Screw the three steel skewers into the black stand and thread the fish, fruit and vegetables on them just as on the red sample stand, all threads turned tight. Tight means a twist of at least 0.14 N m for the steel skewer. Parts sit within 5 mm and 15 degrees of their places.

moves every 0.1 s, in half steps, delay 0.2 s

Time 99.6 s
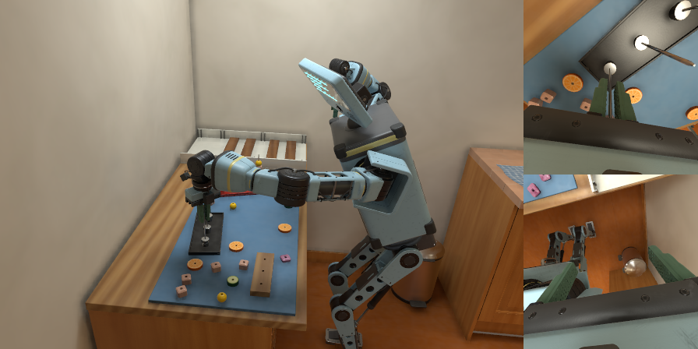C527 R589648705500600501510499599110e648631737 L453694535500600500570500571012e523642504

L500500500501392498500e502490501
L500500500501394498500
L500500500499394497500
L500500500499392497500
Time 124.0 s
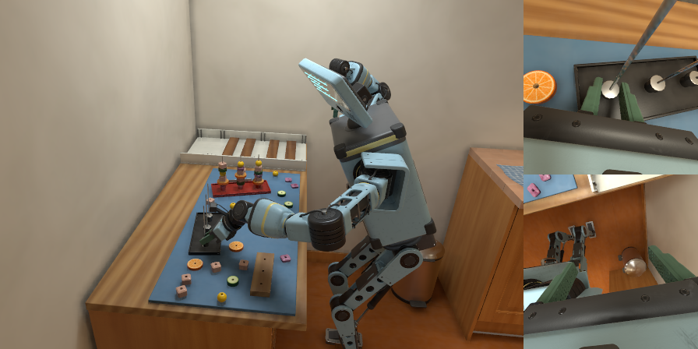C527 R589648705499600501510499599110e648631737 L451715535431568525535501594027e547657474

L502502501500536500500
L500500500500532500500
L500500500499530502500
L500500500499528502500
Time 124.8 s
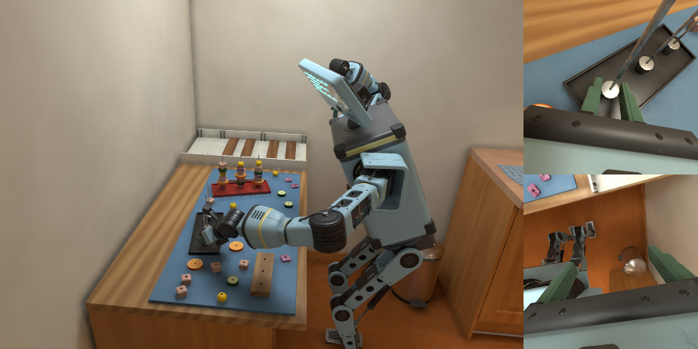C527 R589648705499600501510499599110e648631737 L451715536451568554574500567027e547660475

hold
hold
L498500499499500502515
hold
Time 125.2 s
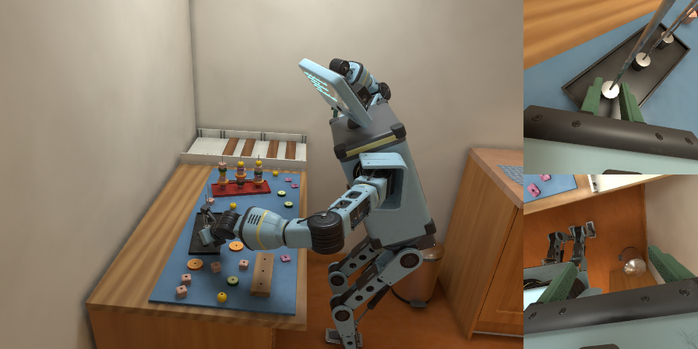C527 R589648705499600501510499599110e648631737 L451715536454568557578500562027e546661475

hold
L500500500
hold
hold
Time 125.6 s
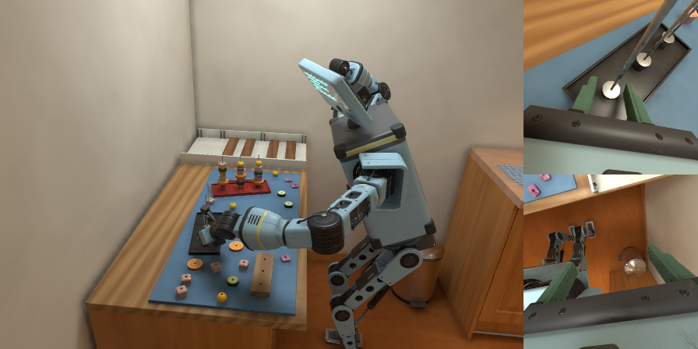C527 R589648705499600501510499599110e648631737 L451715536454568557578501562042e546661475

L500500500500486500500
L499500497500474500500e507476493
L499500497500468500500
L500500500501470498500
L501500503501482498500
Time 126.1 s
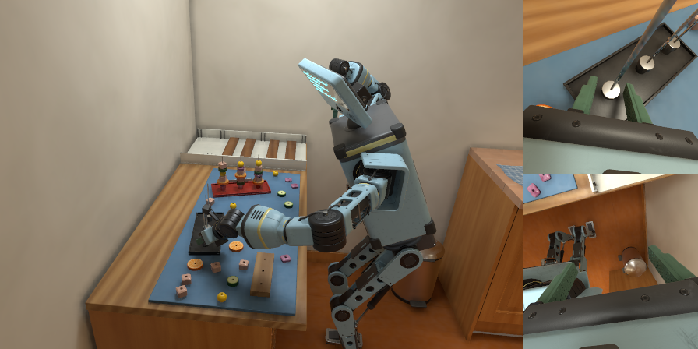C527 R589648705500600501510499599110e648632737 L451715535447568550570501572042e547658474

L500500500
L498500499500498500500
L500500500500500500460
L502500501500500500460
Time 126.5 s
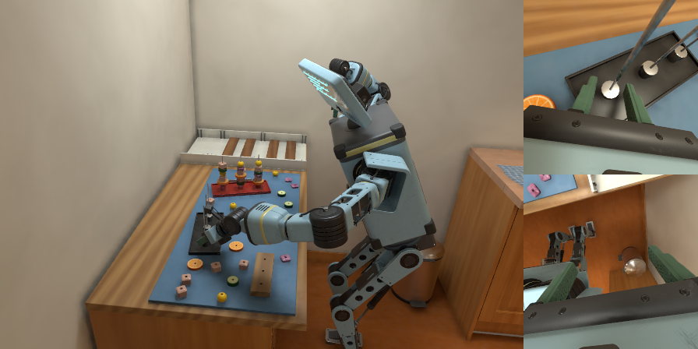C527 R589648705500600501510499599110e648632737 L451715535442568544561501579042e547655474

L500500500500500500462
hold
hold
L500500500500506500500
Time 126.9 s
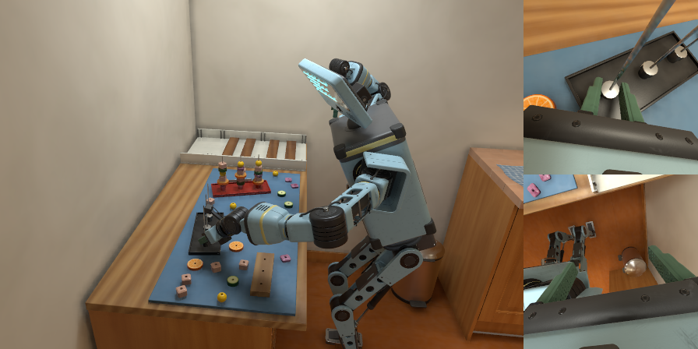C527 R589648705499600501510499599110e648632737 L451715535442568544561501579027e547655474

L500500500500512500500
L500500500500514500500
L500500500499514502500
L500500500499512502500
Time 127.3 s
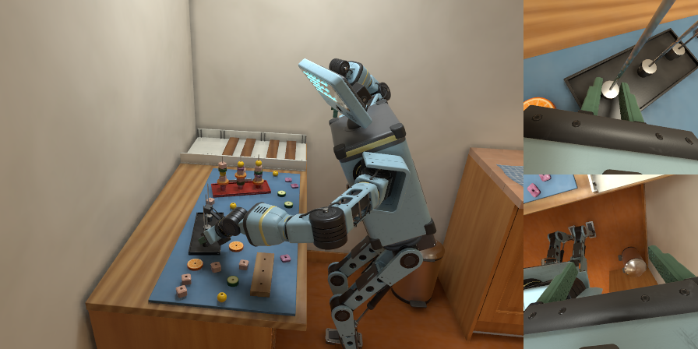C527 R589648705499600501511499599110e648632737 L451715536445568548565500576026e547656474

L500500500500510500500
L498500499500510500500
L498498499499510502500
L498498499499508502500
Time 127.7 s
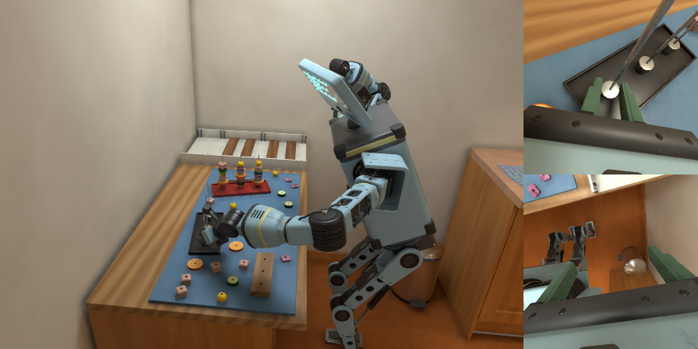C527 R589648705499600501510499599110e648632737 L451715536449568553572500569026e547658475

L498498499500510500500
L498498499500510500500
L498498499499508502500
hold
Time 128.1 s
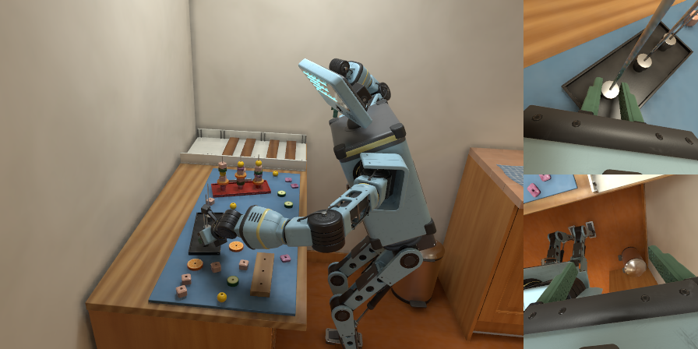C527 R589648705499600501510499599110e648632737 L451715536453569556576500564026e546659475

L498498499502502501500
hold
hold
L498498499500502500516
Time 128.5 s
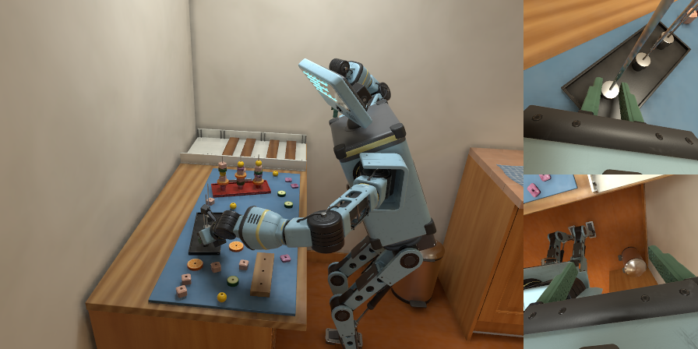C527 R589648705499600501510499599110e648632737 L451715536454568557578500562026e546660475

hold
L500500500500500500500
hold
hold
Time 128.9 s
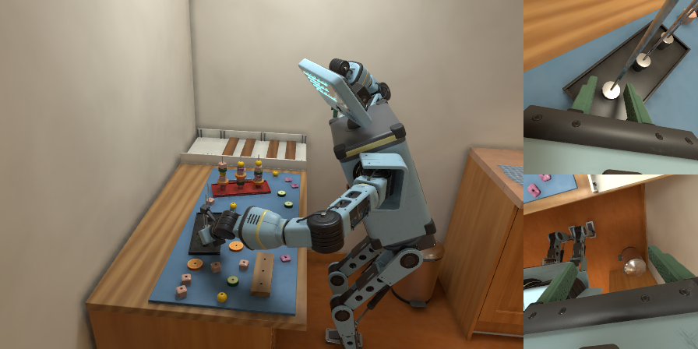C527 R589648705500600501510499599110e648632737 L451715536454568557578501562042e546660475

hold
L508492488
L515484479500500500528
L515476464
L509474452498502499500
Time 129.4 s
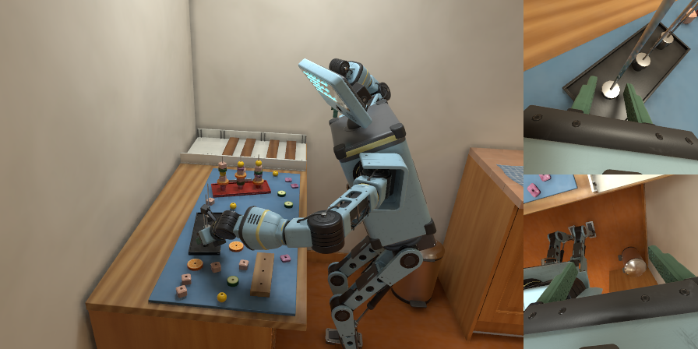C527 R589648705500600501510499599110e648632737 L452714534454568557578501562045e548659474

L491482440
L472492435497502498500e494496505
L465500434497502498500e481498514
L465498442498502499500
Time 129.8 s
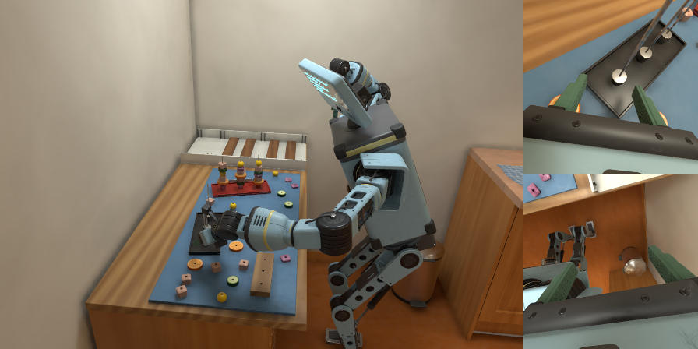C527 R589648705499600501510499599110e648632737 L453709525455569557579501562070e551659472

L473502455498502499500
L482500470
L491500484498500499500
hold
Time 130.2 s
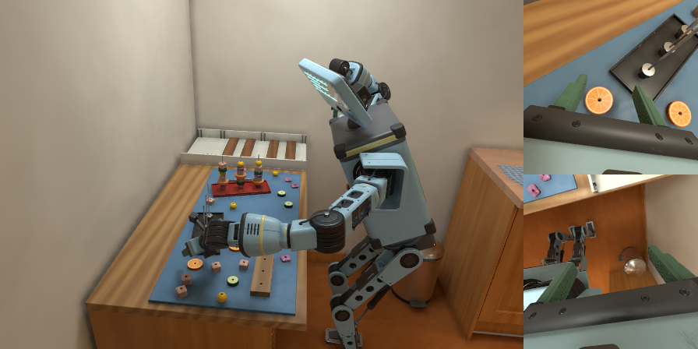C527 R589648705499600501510499599110e648631737 L446709511457570557580501560070e546660475

hold
hold
L501512496
L503526492
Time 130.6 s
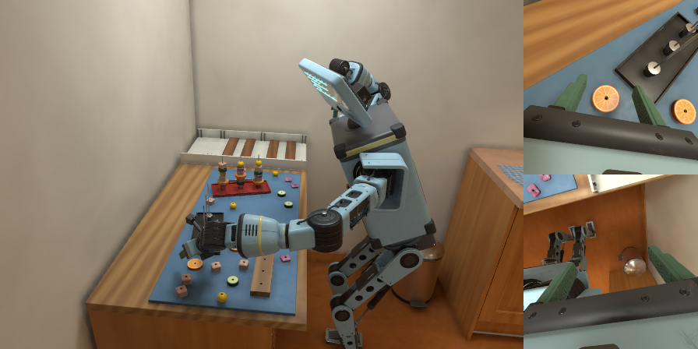C527 R589648705499600501510499599110e648631737 L446709510457571556580500560070e545660476

L505538493
L503542495
L502538497
L500528500
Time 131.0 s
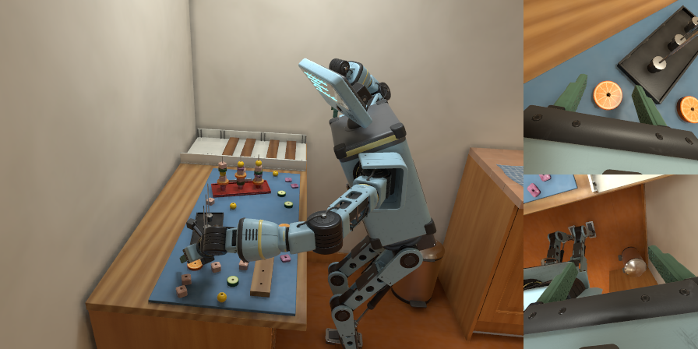C527 R589648705499600501510499599110e648631737 L446715509457571556580500560070e546662476

L500514500
hold
hold
L500498500500500500478
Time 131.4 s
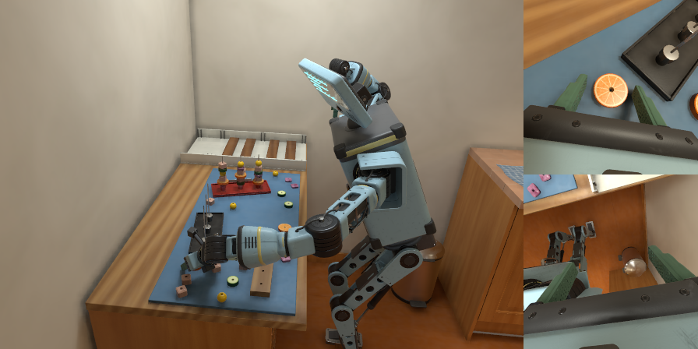C527 R589648705499600501510499599110e648631737 L446720509457571556580501560070e545664476

hold
hold
hold
hold
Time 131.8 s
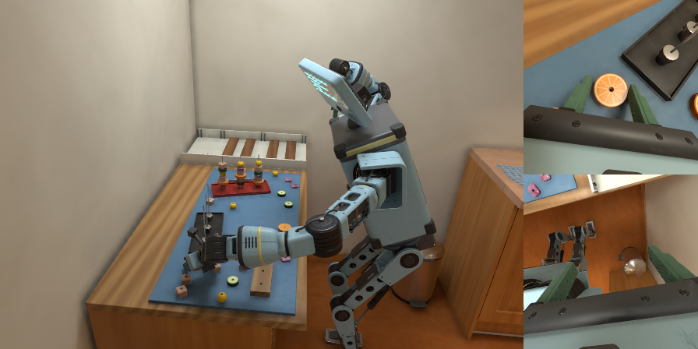C527 R589648705499600501510499599110e648631737 L446720509457571556580501560051e545664476

hold
L502482501
L505460506500498500500
L521444522500492500500
L539438542500486500500
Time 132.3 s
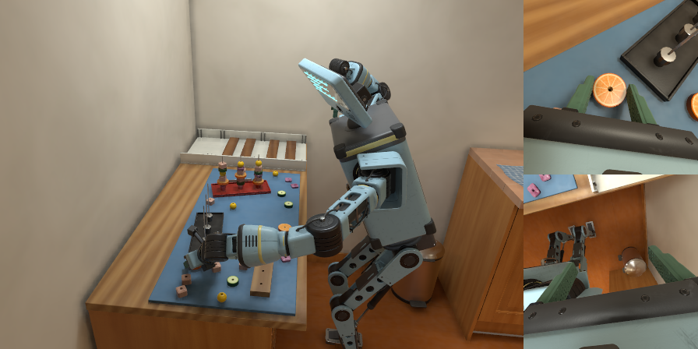C527 R589648705500600501510499599110e648631737 L447716509457571556580500561050e546662475

L553438556500480500500
L559442565500476500500
L555446572500476500500e535468481
L546444578501476498500
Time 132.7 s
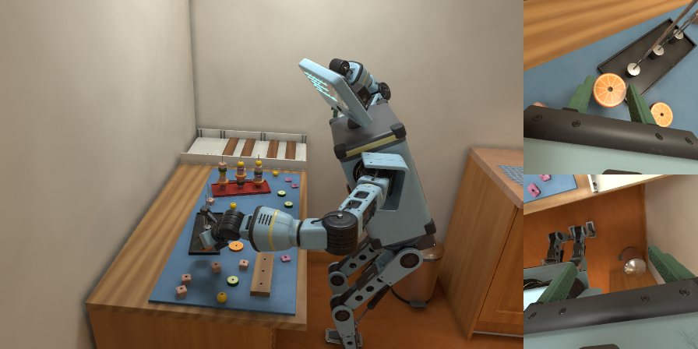C527 R589648705500600501511499599110e648631737 L457703521449571549570501571050e557656468

L536444581501474498500
L527448584501474498500
L517446587501472498500
L509448589501472498500e442464538
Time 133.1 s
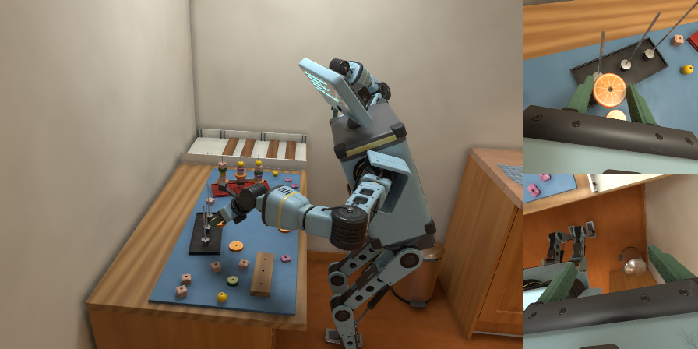C527 R589648705500600501511499599110e648631737 L464692536442571540557501582050e559651467

L501450590500474500500e435456552
L494450589500474500500e428456565
L490454585501476498500e429458575
L487456579501478498500e439456574
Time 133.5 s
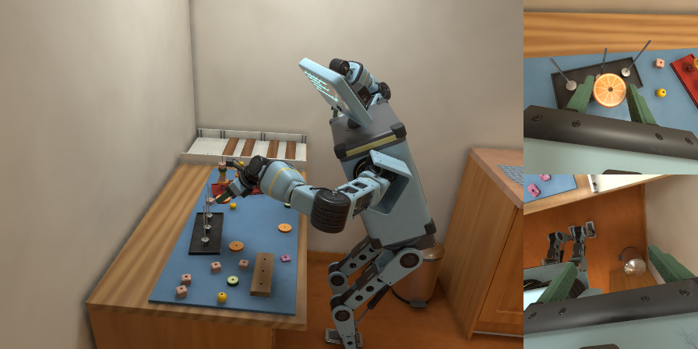C527 R589648705500600501510499599110e648631737 L465681556435571527540501592050e547643475

L488470560500482500500
L493482539500488500500
L496490517
L499496504
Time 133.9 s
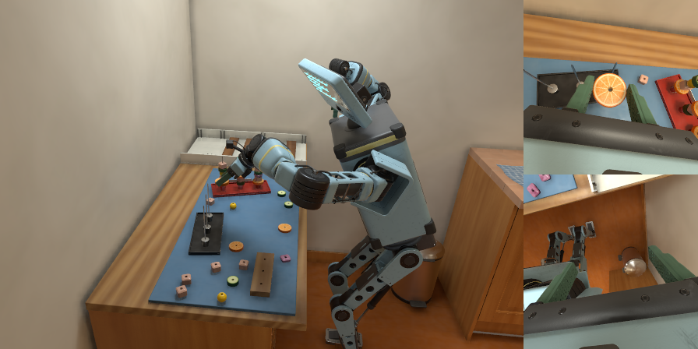C527 R589648705500600501511499599110e648632737 L462672572431571517524501597050e533634492

hold
hold
L481502504
L462502510
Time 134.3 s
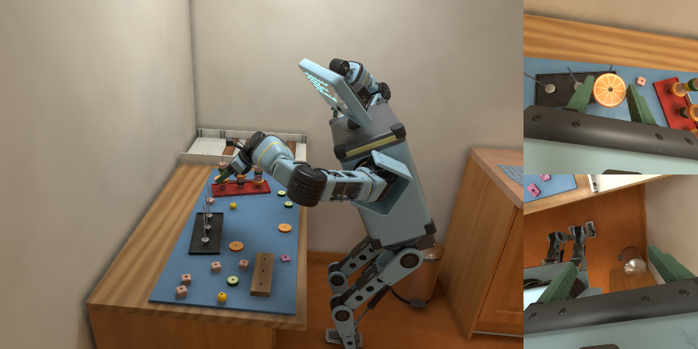C527 R589648705499600501510499599110e648632737 L462672572431571517524501597050e533634493

L449504513
L445506516
L456514511
L475520505
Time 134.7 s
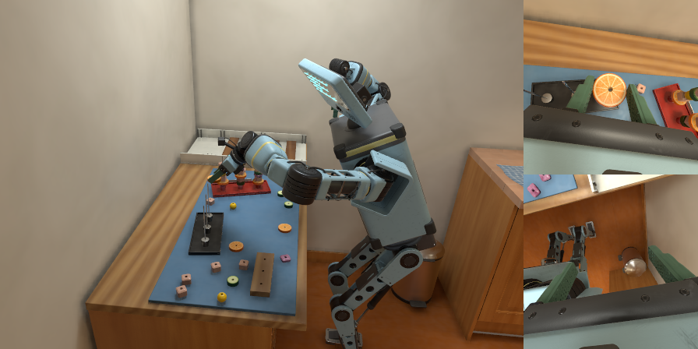C527 R589648705499600501510499599110e648632737 L452673575432571517524501597050e528635498

L490522500e495502507
L497522501
L501524503
L502534501
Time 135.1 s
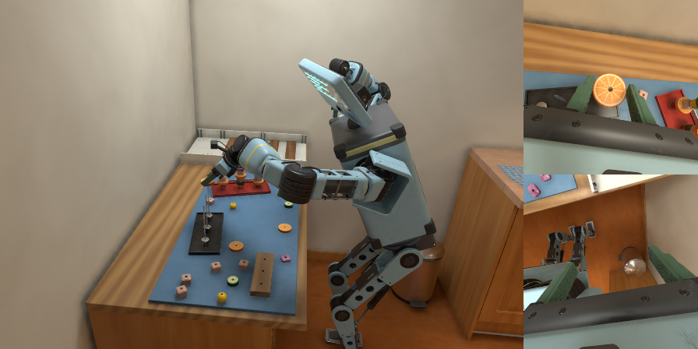C527 R589648705499600501510499599110e648631737 L449677575431571517524501597050e527636500

L500552500
L498572499
L498584499
L500586500e492534504
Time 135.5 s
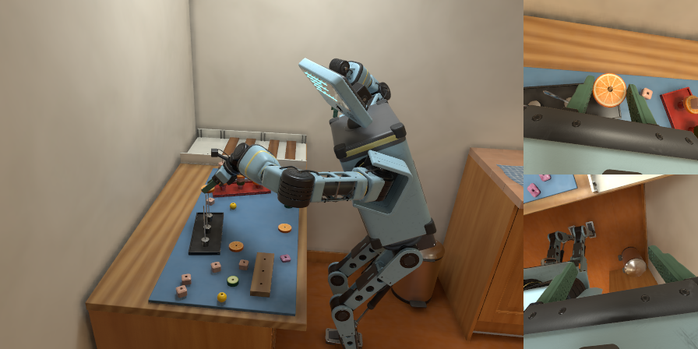C527 R589648705499600501510499599110e648631737 L449686575431571517524501597050e526640500

L500582500
L500572500
L500556500
L500534500
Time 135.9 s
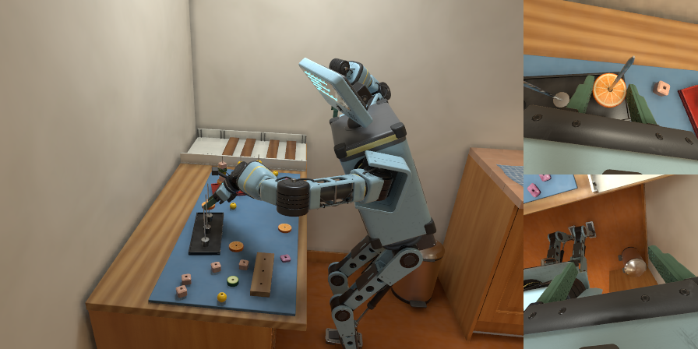C527 R589648705499600501510499599110e648631737 L449706575431571516524501597050e524650501

L500516500
L500504500500498500512
hold
hold
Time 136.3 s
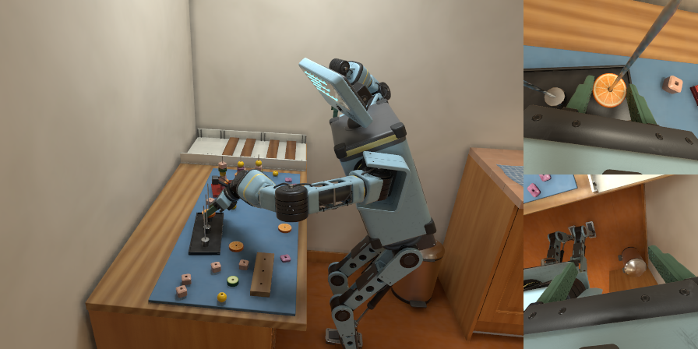C527 R589648705499600501510499599110e648631737 L449711575431571516524501597051e524653501

hold
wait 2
L514490497
L528480491500500500485
L541476470e523484463
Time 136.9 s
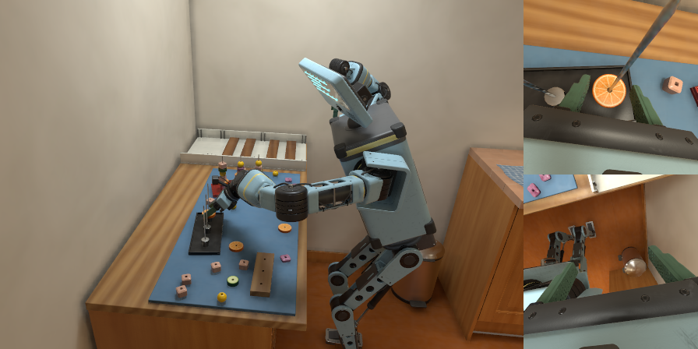C527 R589648705500600501511499599110e648631737 L449711575431571516524501597062e524653500

L547478450e538486441
L548488431e552494429
L545498417e561500426
L541504409e569502429
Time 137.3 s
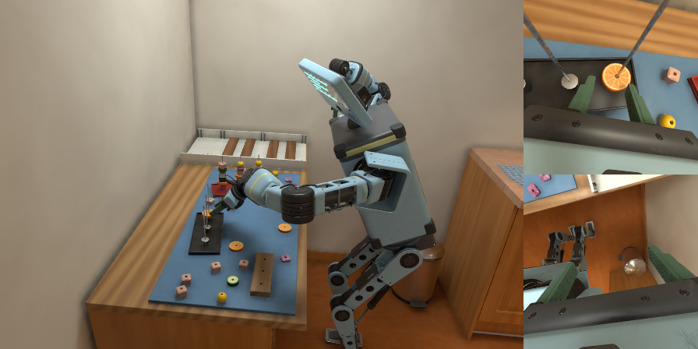C527 R589648705500600501510499599110e648632737 L458706568431570516524501597047e532650489

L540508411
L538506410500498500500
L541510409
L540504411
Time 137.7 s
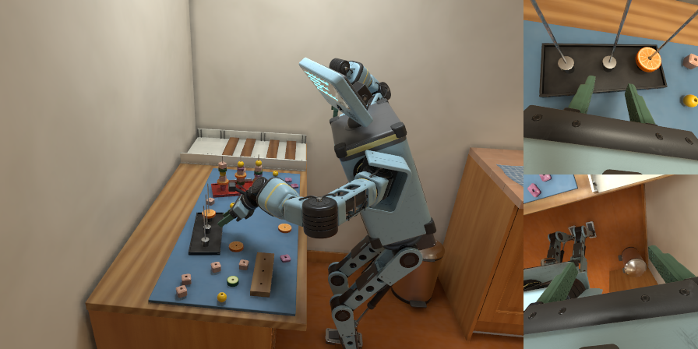C527 R589648705499600501511499599110e648631737 L467706550431570516524501597047e544651477

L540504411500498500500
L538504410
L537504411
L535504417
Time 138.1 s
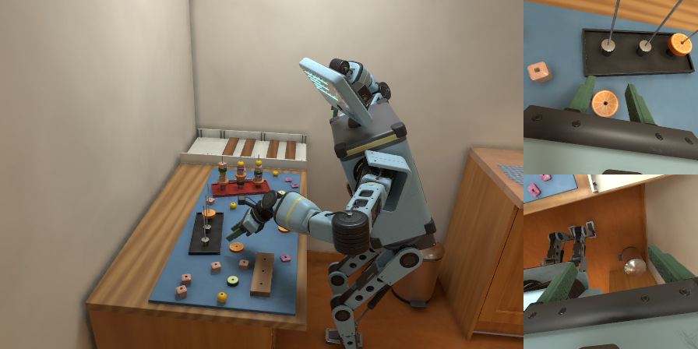C527 R589648705499600501510499599110e648631737 L477708528431571515522501598047e569655463

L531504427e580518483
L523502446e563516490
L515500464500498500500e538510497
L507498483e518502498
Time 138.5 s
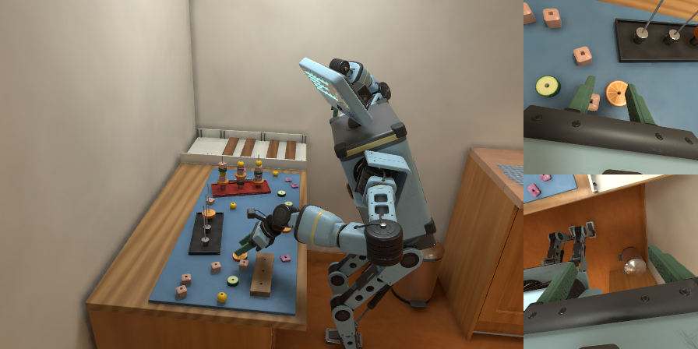C527 R589648705500600501510499599110e648632737 L485709511431571515522501598047e586659459

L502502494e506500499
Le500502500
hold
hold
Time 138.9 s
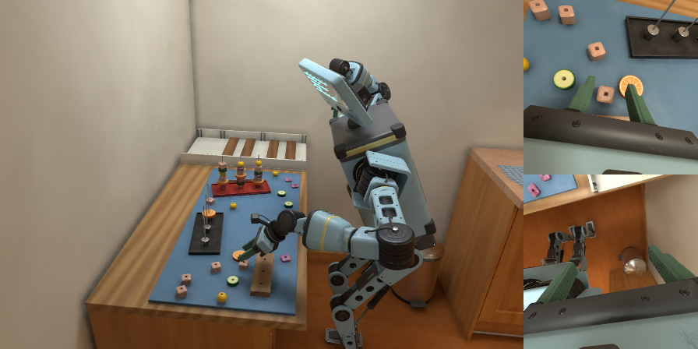C527 R589648705500600501511499599110e648632737 L486709507431571514521501598047e589659458

L501512498
L501526496
L501538496
L499542497
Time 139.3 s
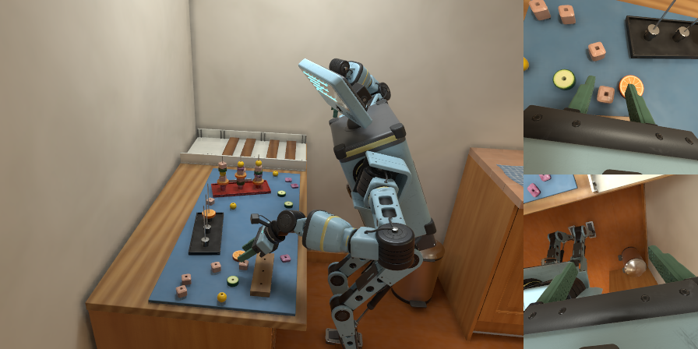C527 R589648705499600501510499599110e648632737 L486711507431571514521501598047e589659458

L500536500
L500526500
L500514500
hold
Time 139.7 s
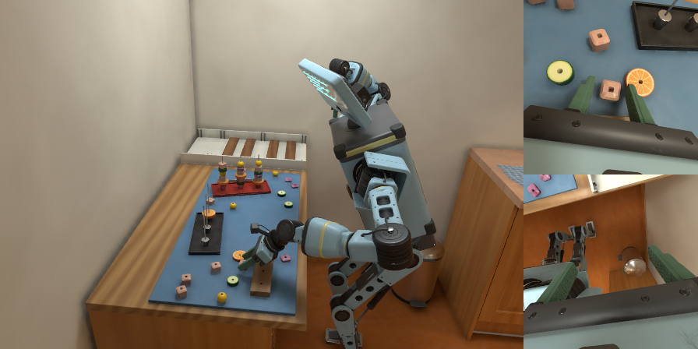C527 R589648705500600501510499599110e648632737 L486719507431571514521501598047e587659459

hold
L500500500500500500478
hold
hold
hold
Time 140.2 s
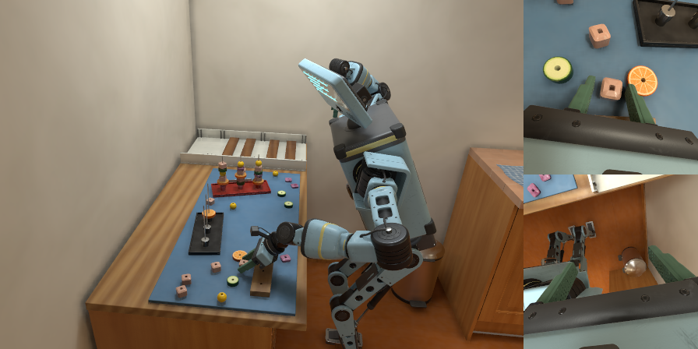C527 R589648705499600501510499599110e648632737 L486720507431571514521501598047e587659459

hold
hold
L499480502
L497460508
L489446529500498500500
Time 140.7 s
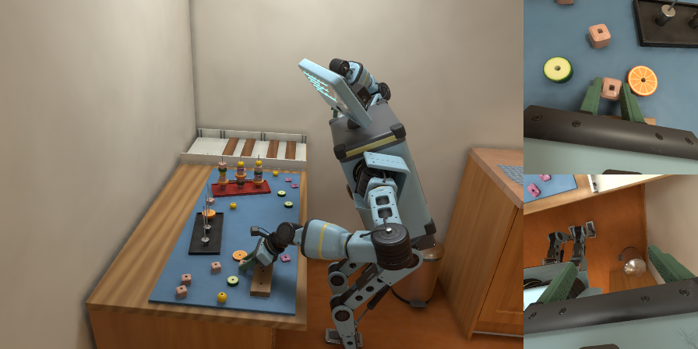C527 R589648705500600501510499599110e648632737 L486719507431571514521501598028e587659459

L480440554
L470440574500496500500
L468446585e411472519
L467448586500496500500
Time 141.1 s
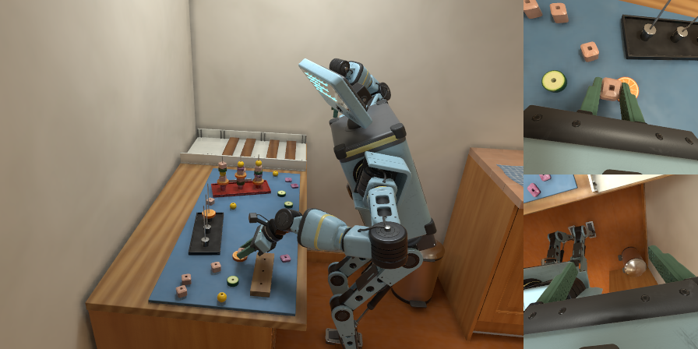C527 R589648705499600501510499599110e648632737 L483707515431571514520501598028e578657460

L465446585500496500500
L467450586498496499500
L466446588500496500500e407460553
L466446588500496500500e416452561
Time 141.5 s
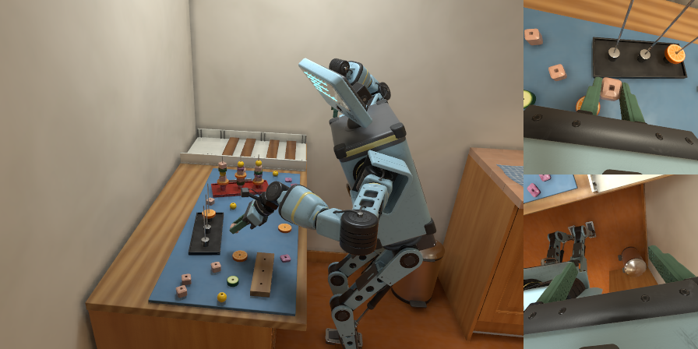C527 R589648705500600501510499599110e648631737 L475696534430571511517501599028e558650468

L465446585500496500500
L467448586500496500500
L467448586500496500500
L466450584500496500500
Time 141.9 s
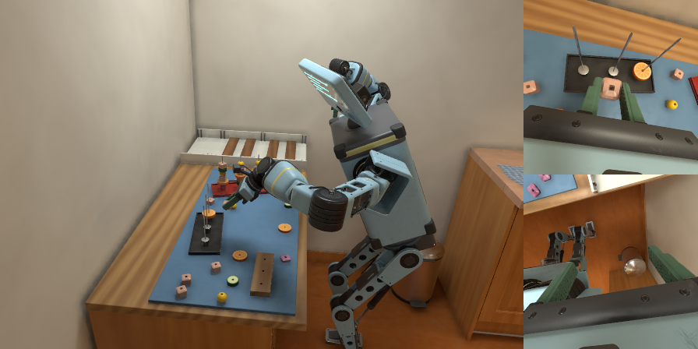C527 R589648705500600501510499599110e648631737 L468685551430571509514501599028e544642478

L470454574e455462571
L478466556500498500500
L484476537
L492490519
